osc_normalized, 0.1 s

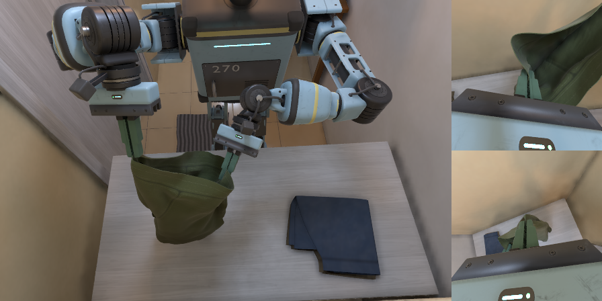R 547 -232 664, 62 0 -79, -13 -99 -10, 3. L 520 -70 450, 77 -41 -49, -44 -89 5, 2. Base. Camera 814 -56 1153, -46 -1 -89, 4 100 -3

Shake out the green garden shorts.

[-0.017, -0.059, -0.029, -0.014, 0.000, 0.013, 0.92, -0.001, 0.005, 0.060, 0.007, 0.041, 0.050, 1.00, 0.000, 0.000, 0.000]
